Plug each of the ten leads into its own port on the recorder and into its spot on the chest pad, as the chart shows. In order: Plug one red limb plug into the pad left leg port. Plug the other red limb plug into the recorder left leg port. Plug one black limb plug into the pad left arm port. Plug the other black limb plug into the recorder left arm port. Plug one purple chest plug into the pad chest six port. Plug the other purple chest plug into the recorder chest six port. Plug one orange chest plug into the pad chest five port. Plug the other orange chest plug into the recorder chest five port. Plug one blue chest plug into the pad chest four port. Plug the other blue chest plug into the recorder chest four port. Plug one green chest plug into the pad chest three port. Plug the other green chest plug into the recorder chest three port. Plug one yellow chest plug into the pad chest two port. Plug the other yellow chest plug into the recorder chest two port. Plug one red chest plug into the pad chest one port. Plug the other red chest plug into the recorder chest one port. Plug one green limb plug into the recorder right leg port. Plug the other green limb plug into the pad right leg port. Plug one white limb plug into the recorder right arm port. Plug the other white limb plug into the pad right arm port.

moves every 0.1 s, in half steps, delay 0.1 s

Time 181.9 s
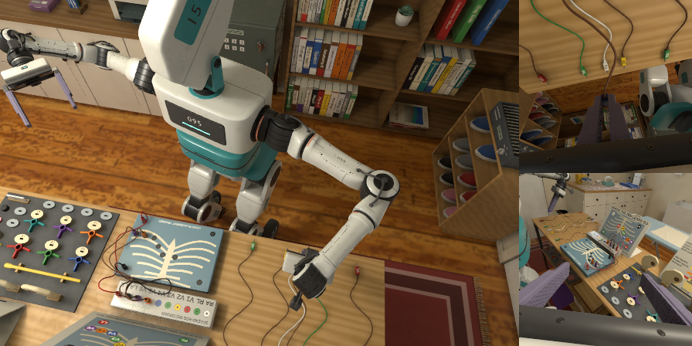C557 R344698428550544426417500444128e359711515 L541744337515585550404500528011e581684359

L464418447473514510500e485458491
L466416447475514510500e483452493
L469412456475512510500e486452499
L475408464473512512500e493456508
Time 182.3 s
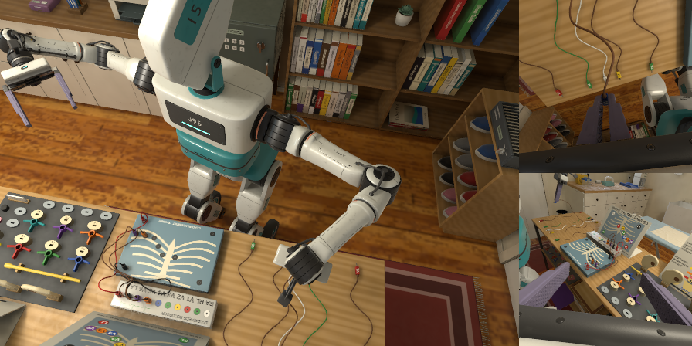C557 R344698428550544426417500444128e359711515 L534726325512594531407500538011e577674357

L482404473473512512500e501458518
L488400479475512512500e500454522
L489398483475514512500e500456524
L489398485475514514500e500460522
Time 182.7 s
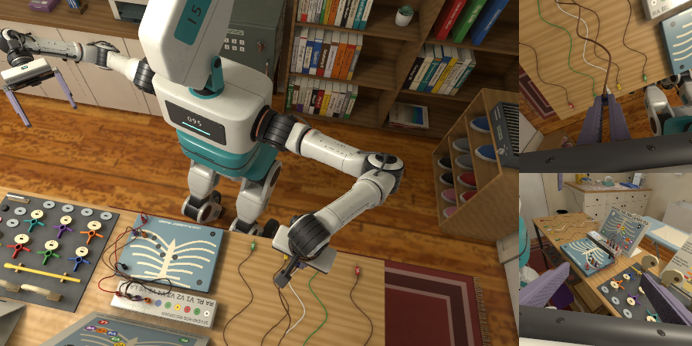C557 R344698428550544426417500444128e359711515 L529705318505599510411500546011e577664360

L489398485477512514500e498462522
L487398485477512514500e495464520
L487396485477514516500e493466517
L485398487477514516500e491470513
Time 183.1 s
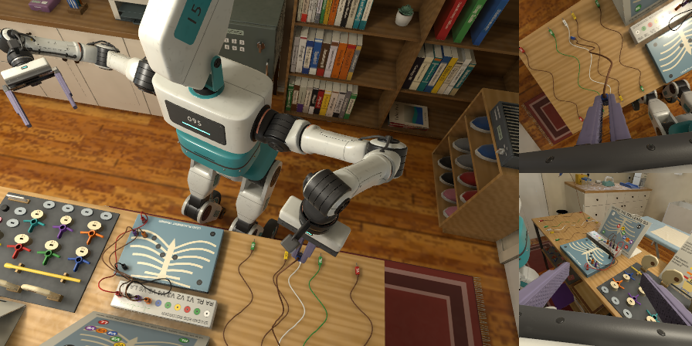C557 R344698428550544426417500444128e359711515 L527682315494599492416499555011e576656365

L480410495477512516500e493482508
L472428504477512516500e496496500
L457452517479510516500e504512494
L446476528481510517500e509524491
